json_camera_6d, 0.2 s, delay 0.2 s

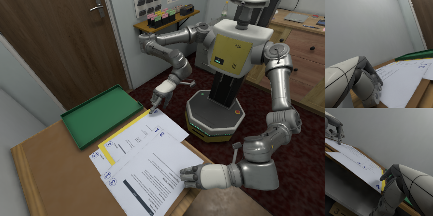R -18 5 720, -30 83 47, -64 19 -74, 66, tips 9 -5 134, 16 107 136, 7 47 80, -11 44 71. L 75 227 510, -61 33 72, 79 15 60, 0, tips 23 -48 87, 19 -52 134, 6 -47 80, -11 -43 72. Base. Camera 556, -4 -65 -76
{"right": {"position": [-0.018, 0.005, 0.720], "rotation": [0.708, 0.519, -0.479, -0.642, 0.189, -0.743], "gripper": 0.066, "thumb": [0.009, -0.005, 0.134], "index": [0.016, 0.107, 0.136], "middle": [0.007, 0.047, 0.080], "ring": [-0.011, 0.044, 0.071]}, "left": {"position": [0.075, 0.227, 0.510], "rotation": [-0.092, -0.932, 0.349, 0.790, 0.145, 0.596], "gripper": 0.000, "thumb": [0.023, -0.048, 0.087], "index": [0.019, -0.052, 0.134], "middle": [0.006, -0.047, 0.080], "ring": [-0.011, -0.043, 0.072]}, "base": [0.000, 0.000, 0.000]}

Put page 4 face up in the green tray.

{"right": {"position": [-0.013, 0.011, 0.716], "rotation": [0.698, 0.525, -0.487, -0.632, 0.131, -0.764], "gripper": 0.053, "thumb": [0.011, 0.005, 0.134], "index": [0.016, 0.097, 0.136], "middle": [0.007, 0.047, 0.080], "ring": [-0.010, 0.043, 0.071]}, "left": {"position": [0.075, 0.228, 0.511], "rotation": [-0.093, -0.932, 0.350, 0.790, 0.144, 0.595], "gripper": 0.000, "thumb": [0.023, -0.048, 0.087], "index": [0.020, -0.047, 0.132], "middle": [0.006, -0.047, 0.081], "ring": [-0.011, -0.043, 0.072]}, "base": [0.000, 0.000, 0.000]}
